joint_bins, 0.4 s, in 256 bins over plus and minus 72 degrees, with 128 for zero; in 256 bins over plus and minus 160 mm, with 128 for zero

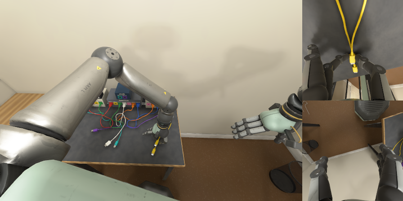R joints 144 57 -140 126 -74 21 59, 425 -331 275, 0 0 -100, 0 100 0, 126, tips 0 -75 145, 23 74 147, 0 74 147, -23 74 147. L joints 95 6 -129 98 -56 10 -110, 412 51 21, -17 9 -98, -36 -93 -2, 12, tips 0 15 145, 23 -91 139, 0 -15 146, -23 -92 137. Torso joints 799. Base. Camera 132 18 701, 64 17 -75, 25 -97 0

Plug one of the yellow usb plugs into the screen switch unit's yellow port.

127 127 128 128 128 128 128 255 128 128 128 128 128 128 128 128 128 128 128 128 126 127 127 126 129 127 127 0 128 128 128 128 129 129 128 130 127 128 132 131 129 128 128 128
